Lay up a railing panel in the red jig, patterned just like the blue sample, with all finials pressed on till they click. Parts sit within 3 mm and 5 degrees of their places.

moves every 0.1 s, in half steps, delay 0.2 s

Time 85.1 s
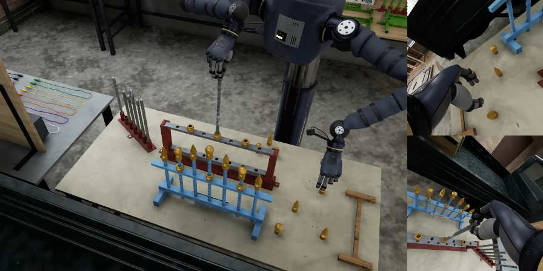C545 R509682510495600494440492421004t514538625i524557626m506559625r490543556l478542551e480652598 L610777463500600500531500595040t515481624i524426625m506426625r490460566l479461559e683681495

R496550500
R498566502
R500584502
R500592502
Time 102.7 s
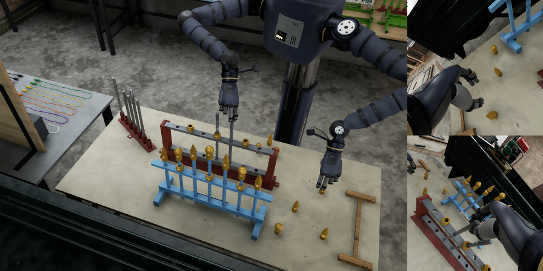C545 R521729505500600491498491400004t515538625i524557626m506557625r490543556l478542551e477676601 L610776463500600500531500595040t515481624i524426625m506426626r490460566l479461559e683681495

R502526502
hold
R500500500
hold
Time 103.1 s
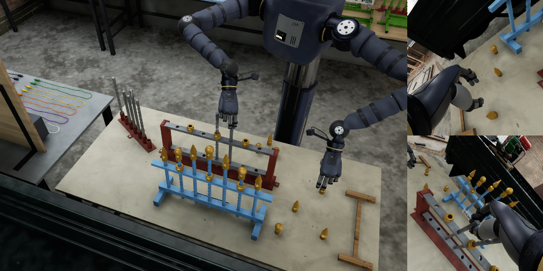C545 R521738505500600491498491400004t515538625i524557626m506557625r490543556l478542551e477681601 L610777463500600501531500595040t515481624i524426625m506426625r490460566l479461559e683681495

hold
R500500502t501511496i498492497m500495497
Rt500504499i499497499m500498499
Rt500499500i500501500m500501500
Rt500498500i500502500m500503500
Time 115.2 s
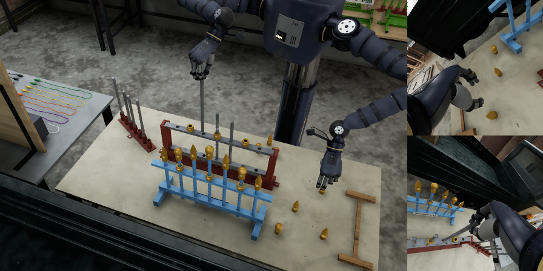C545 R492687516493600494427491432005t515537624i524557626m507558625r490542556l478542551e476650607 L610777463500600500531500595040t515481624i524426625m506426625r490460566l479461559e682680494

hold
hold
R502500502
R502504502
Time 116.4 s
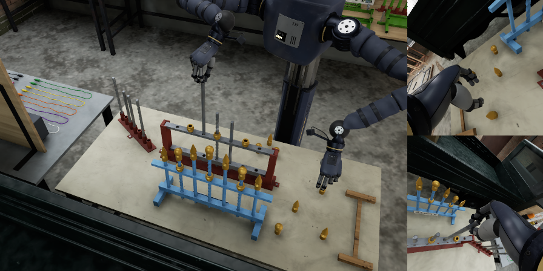C545 R493691516493600494427491432004t515537624i525556625m507558625r490543556l478542551e476652607 L610777463500600500531500595040t515481624i524426625m506426625r490460566l479461559e682680494

hold
hold
R502514500
R502534500
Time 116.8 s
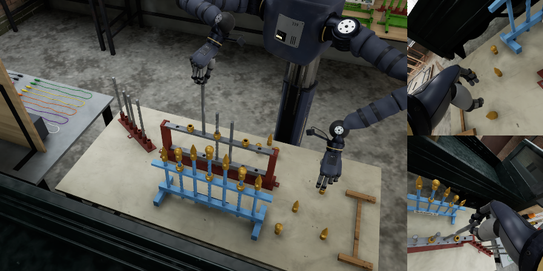C545 R493692516493600494427491432004t516538624i525556625m507558625r490543556l478542551e476653607 L610777463500600500531500595040t515481624i524426625m506426625r490460566l479461559e682680494

R502546502
R500550502
R500566502
R500582500
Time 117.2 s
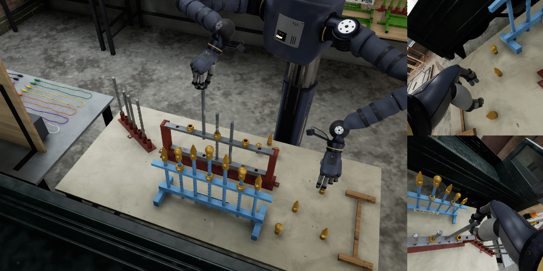C545 R493699516493600494427491432004t516538624i525557625m507558625r490543556l478542551e475656607 L610777463500600500531500595040t515481624i524426625m506426625r490460566l479461559e682680494

R500588500
R502582502
R502564502
R500546502
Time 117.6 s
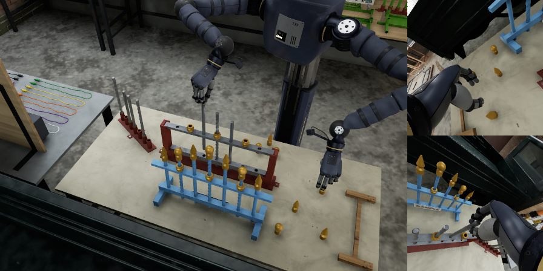C545 R493719516494600494427492432004t516538624i525557625m507558625r490543556l478542551e474666606 L610777463500600500531500595040t515481624i524426625m506426625r490460566l479461559e682680494

R500536500
R502536502
R502544502
R500548500
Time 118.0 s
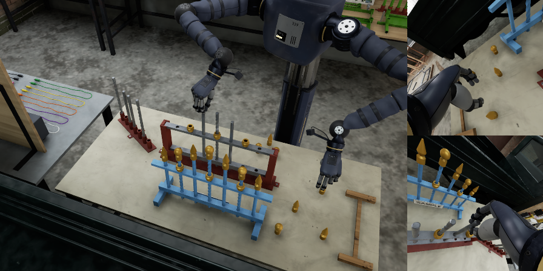C545 R493728516494600494427491432004t516538624i525557625m507558625r490543556l478542551e474670606 L610776463500600500531500595040t515481624i524426625m506426626r490460566l479461559e682680494

R500540500
R500524502
R502510502t501513496
hold
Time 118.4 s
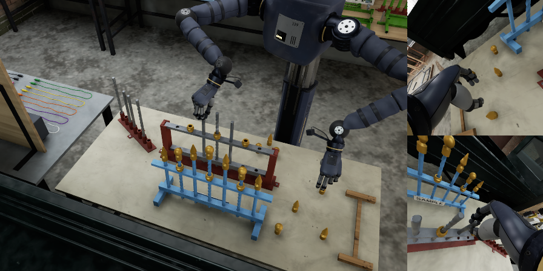C545 R493737516494600494427492432004t516538624i525557625m507558625r490543556l478542551e475675605 L610777463500600500531500595040t515481624i524426625m506426625r490460566l479461559e682680494

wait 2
R500500500t500507498i499496499m499497499
Rt500500499i500499500m500499500
Rt500498500i500502500m500502500
Rt500497500i500503500m501503500
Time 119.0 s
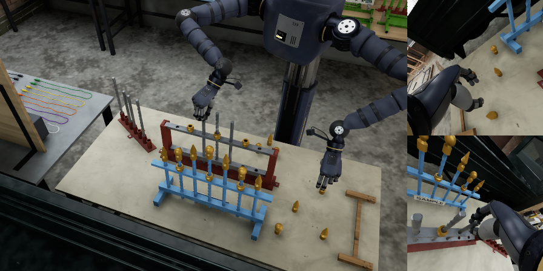C545 R494738516494600494427491432005t516538625i525557625m506558625r490543556l478542551e475676605 L610777463500600500531500595040t515481624i524426625m506426625r490460566l479461559e682680494

Rt500497500i500504500m500504500
Rt500493500i500506500m500506500r500499502l500499501
Rt500494500i499505500r500497503l501497503
Rt500496500i499503500m500502500r500498506l501497504
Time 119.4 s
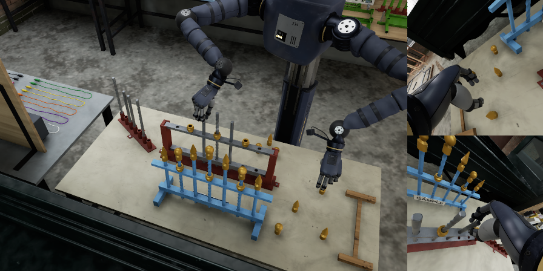C545 R494738516494600494427491432012t515534625i525560625m506562625r490543556l478542551e475676605 L610776463500600500531500595040t515481624i524426625m506426626r490460566l479461559e682680494

Rr500499504l501498505
Rm500499500r500500503
Rr500500502
Rr500500502l500500502
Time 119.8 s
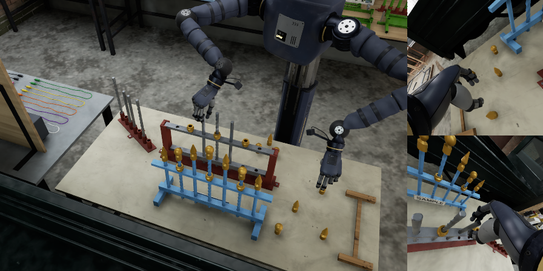C545 R494738516494600494427491432020t515529625i524564625m506565625r490540561l479539556e475676605 L610776463500600500531500595040t515481624i524426625m506426625r490460566l479461559e682680494

Rr500500502
Rr500500502l500500502
Rr500500502
R500484500r500500502l501500501
R500458500
R498444502t500497500i500503500m500503500
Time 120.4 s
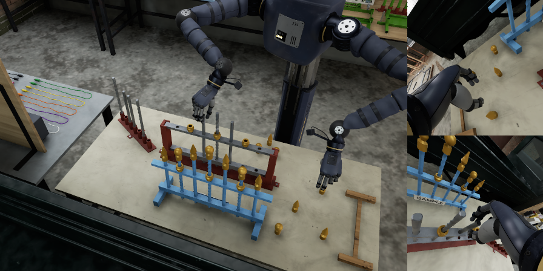C545 R494738516494600494427491432020t515529625i524564625m506565625r490540565l478539559e475676605 L610776463500600500531500595040t515481624i524426625m506426625r490460566l479461559e682680494

R494448504
R474460513
R447474526
R421486537
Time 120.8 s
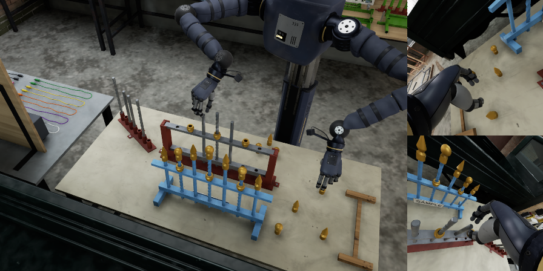C545 R493729517493600494427491432024t515527625i524566625m506567625r490540566l479539559e474671606 L610776463500600500531500595040t515481624i524426625m506426626r490460566l479461559e682680494

R407496543
R404502547
R404506547
R403508545
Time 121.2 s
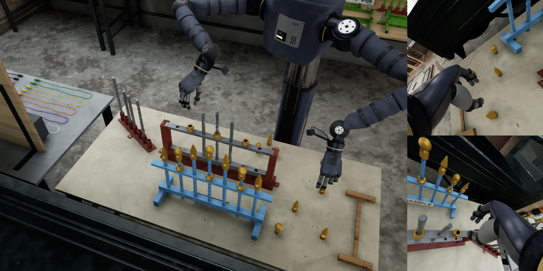C545 R476725525494600494427491432026t515526625i524567625m506567625r490540566l479539559e469669623 L610776463500600500531500595040t515481624i524426625m506426625r490460566l479461559e682680494

R405512543
R405514543
R403516545
R401516545
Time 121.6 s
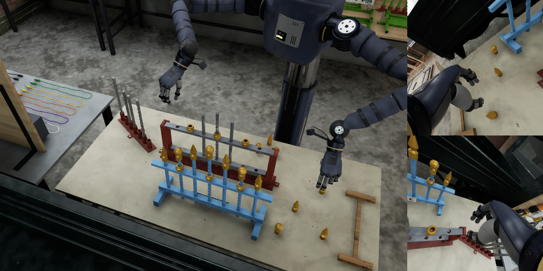C545 R458727533494600494427492432026t515526625i524567625m506567625r490540566l479539559e468670633 L610776463500600500531500595040t515481624i524426625m506426625r490460566l479461559e682680494

R403514543e501502532
R405514541e501498524
R407518539
R419522533500502500500
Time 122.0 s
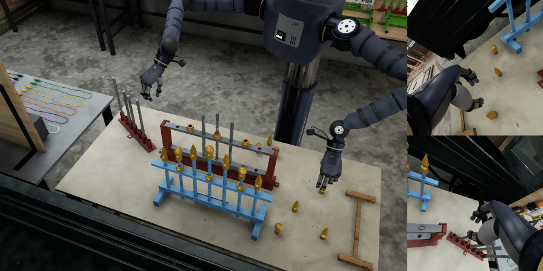C545 R437730543494600494427492432026t515526625i524567625m506567625r490540566l479539559e469671642 L610776463500600500531500595040t515481624i524426625m506426625r490460566l479461559e682680494

R443524522
R468520513
hold
hold
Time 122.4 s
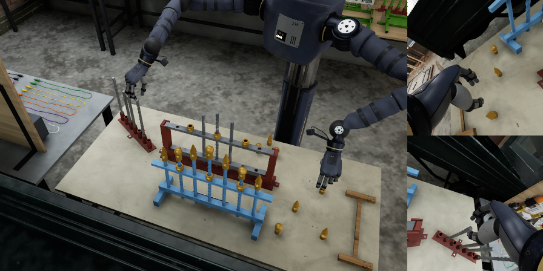C545 R419735551494600494427492432026t515526625i524567625m506567625r490540566l479539559e469673644 L610776463500600500531500595040t515481624i524426625m506426625r490460566l479461559e682680494

R502500500
hold
R500516500
R500540498
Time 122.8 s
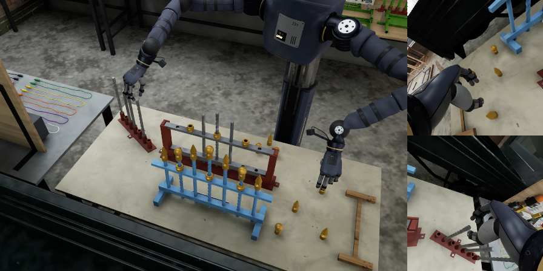C545 R419736551494600494427492432026t515526625i524567625m506567625r490540566l479539559e469673644 L610776463500600500531500595040t515481624i524426625m506426625r490460566l479461559e682680494

R502552498
R502546498
R500530500
R500512500
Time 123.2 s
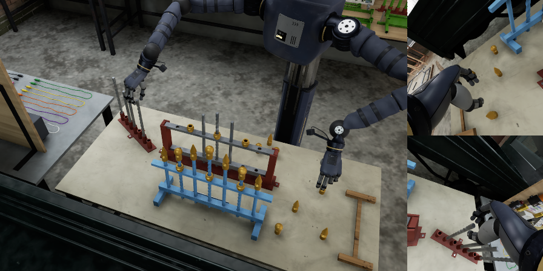C545 R419743551494600494427492432026t515526625i524567625m506567625r490540566l479539559e469676642 L610776463500600500531500595040t515481624i524426625m506426626r490460566l479461559e682680494

hold
hold
Rt500506500i500495500m500495500
R500500500
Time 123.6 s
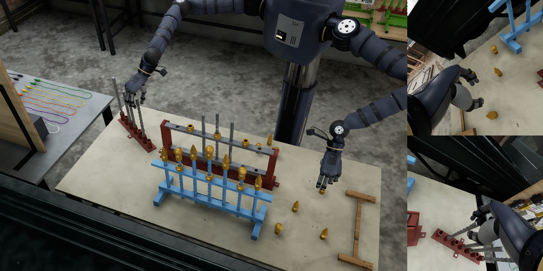C545 R419747551494600494427492432026t515526625i524567625m506567625r490540566l479539559e469677641 L610776463500600500531500595040t515481624i524426625m506426626r490460566l479461559e682680494

Rt500506500i500494500
Rt500505500i500494500m500495500
Rt500505500i500494500m500495500
Rt500505500i500494500m500495500
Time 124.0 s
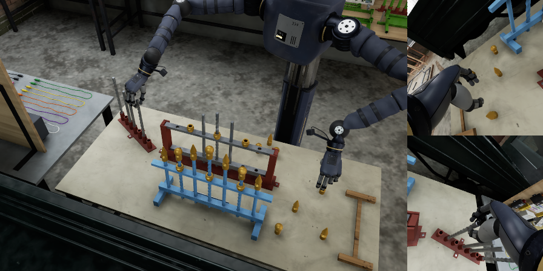C545 R419747550494600494427492432015t515532625i524562626m506563625r490540566l479539559e469677641 L610776463500600500531500595040t515481624i524426625m506426626r490460566l479461559e682680494

Rt500505500i499494500m500495500
Rt500502499i499498499m500499499
Rt500507497i499497498m500498498r500500499
Rt501513495i499495497m500496497r500500497l500500498
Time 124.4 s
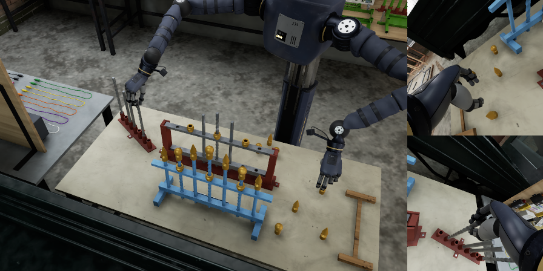C545 R419746550494600494427492432007t515535625i524556626m506558626r490540566l479539559e469677641 L610776463500600500531500595040t515481624i524426625m506426625r490460566l479461559e682680494

Rt501516494i499493497m499494497
Rr500500497l501500497
Rt501513496i498493498r500500497l501501497
Rm500493497
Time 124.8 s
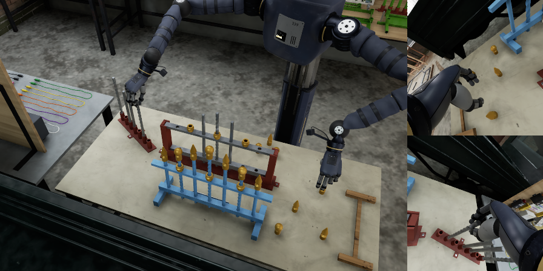C545 R419747551494600494427492432005t515537624i524556625m506558625r490540563l479539557e469677641 L610776463500600500531500595040t515481624i524426625m506426625r490460566l479461559e682680494

Rr500500497l500500498
Rr500500497l500500498
hold
Rr500501497l500501498
hold
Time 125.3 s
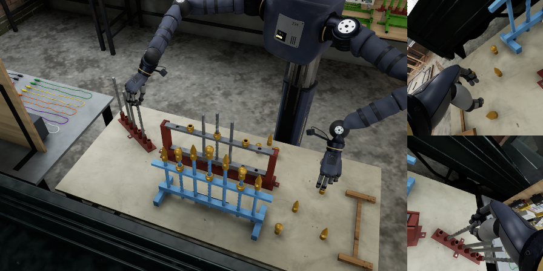C545 R419747550494600494427492432004t515537624i524555625m506558625r490540560l479539554e469677641 L610776463500600500531500595040t515481624i524426625m506426625r490460566l479461559e682680494

R500498500
Rr500501499l500501499
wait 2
R500476500r499501499l500501499
R500454500
R500434500
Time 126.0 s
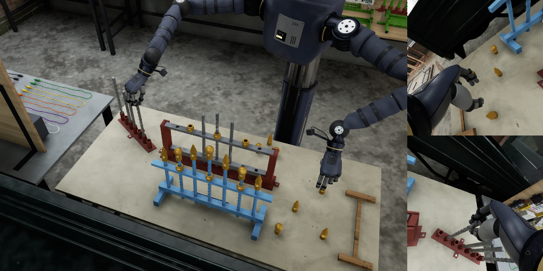C545 R419747550494600495427492432004t515537624i524555625m506558625r490542557l478541551e469677641 L610776463500600500531500595040t515481624i524426625m506426625r490460566l479461559e682680494

R502428500
R502434500
R504448500
R510454500
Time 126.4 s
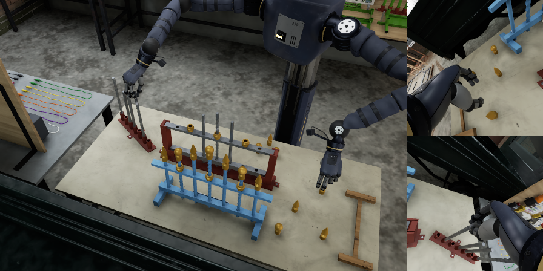C545 R419733550494600494427491432004t515537624i524555625m506558625r490542556l478542551e469673643 L610776463500600500531500595040t515481624i524426625m506426625r490460566l479461559e682680494

R518456501500498500500
R530456503500496500500
R544458505500494500500
R560460502500492500500e503482522
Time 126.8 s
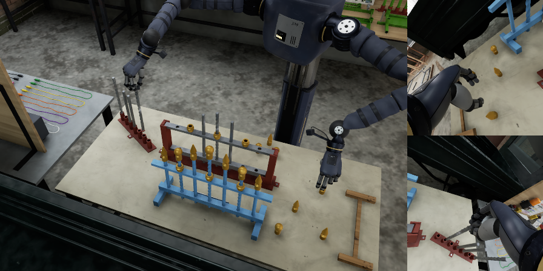C545 R421724550494600494427492432004t515537624i524555625m506558625r490542556l478542551e469669645 L610777463500600500531500595040t515481624i524426625m506426625r490460566l479461559e682680494

R574462503500490500500e505478526
R588460501500488500500
R596460501500488500500
R602456497500486498500
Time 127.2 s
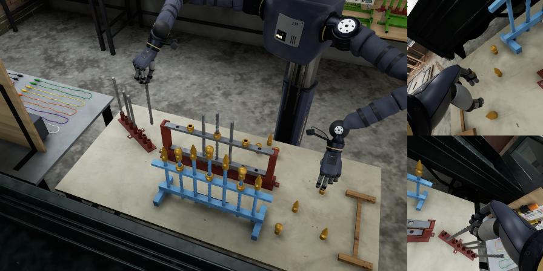C545 R435716551494600494432491427004t515537624i524555625m506558625r490542556l478542551e470666651 L610777463500600501531500595040t515481624i524426625m506426625r490460566l479461559e682680494

R604458492502484498500
R602458489502482500500
R601456483500482500500
R601456479500482498500
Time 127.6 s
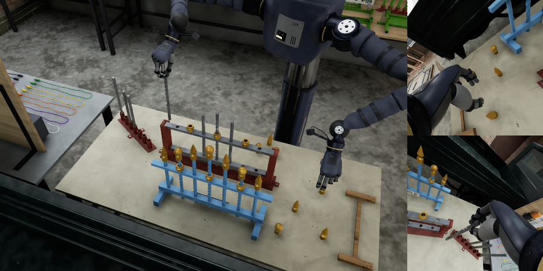C545 R457707550494600493440491420004t515537624i524555625m506558625r490542556l478542551e470663654 L610776463500600500531500595040t515481624i524426625m506426626r490460566l479461559e683680494

R601456475500480498500
R599458471500480498500e499470456
R597460465502478500500e500464446
R595462461500478500500
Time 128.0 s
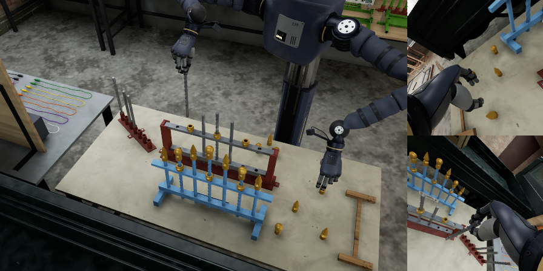C545 R478698545496600492452491413004t515537624i524555625m506558625r490542556l478542551e470659649 L610776463500600500531500595040t515481624i524426625m506426625r490460566l479461559e683680494

R593466455500478500500
R590470449500478500500
R588472445500480498500
R584476439500480498500
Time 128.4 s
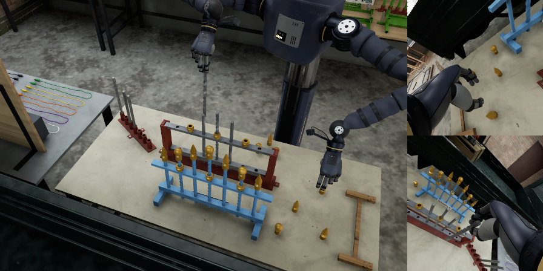C545 R498691535496600492466492406004t515537624i524555625m506558625r490542556l478542551e470653636 L610776463500600500531500595040t515481624i524426625m506426625r490460566l479461559e682680494

R582482435500480500500e523476415
R578486431498480500500e527480417
R574490427498480500500e531488417
R568494430500482500500e533496419
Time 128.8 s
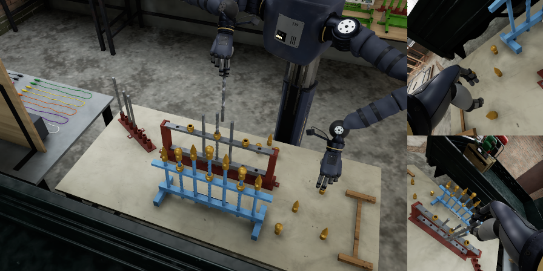C545 R516687522498600492481492402004t515537624i524555625m506558625r490542556l478542551e474648618 L610777463500600500531500595040t515481624i524426625m506426625r490460566l479461559e682680494

R560498434500484500500e534500427
R550500442498486498500e532498441
R540498453498490498500e528500453
R529496467498494500500
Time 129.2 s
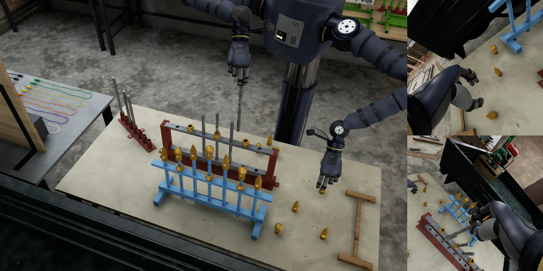C545 R530686507499600492494492400004t515537624i524555625m506558625r490542556l478542551e481646600 L610776463500600500531500595040t515481624i524426625m506426625r490460566l479461559e682680494

R519498477498494500500
R512504488
R506508494
R500506500
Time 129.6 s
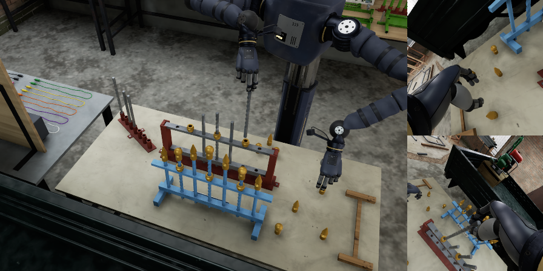C545 R536686499500600492499492400004t515537624i524555625m506558625r490542556l478542551e485646592 L610777463500600500531500595040t515481624i524426625m506426625r490460566l479461559e683680494

hold
hold
hold
hold
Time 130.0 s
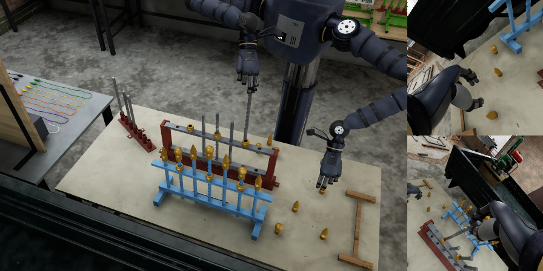C545 R536687499500600491499491400004t515537624i524555625m506558625r490542556l478542551e486647591 L610777463500600500531500595040t515481624i524426625m506426625r490460566l479461559e683680494

hold
R500500502
hold
hold
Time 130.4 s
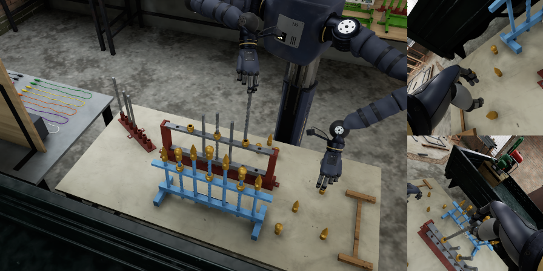C545 R536687499500600491499491400004t515537624i524555625m506558625r490542556l478542551e486647591 L610777463500600500531500595040t515481624i524426625m506426625r490460566l479461559e683680494

hold
hold
hold
hold
